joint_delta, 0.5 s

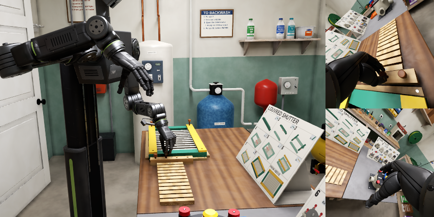R joints 121 105 -105 123 -101 72 -161, 401 -440 413, 0 0 -100, 100 0 0, 81, tips 13 -10 103, 18 89 104, 3 90 105, -11 90 102, -24 88 86. L joints -6 12 -41 108 1 -59 6, 348 -14 62, 0 0 -100, -79 61 0, 11, tips 13 -25 105, 20 -49 106, 6 -49 106, -8 -33 53, -18 -33 48. Torso joints 901. Base. Camera 747 -1185 539, -32 92 -21, 94 33 -2

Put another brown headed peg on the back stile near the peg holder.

R500499500500500501501500 L550512558582521377554489t501488496i499506498m499507497r500500497l501499497 B500500500
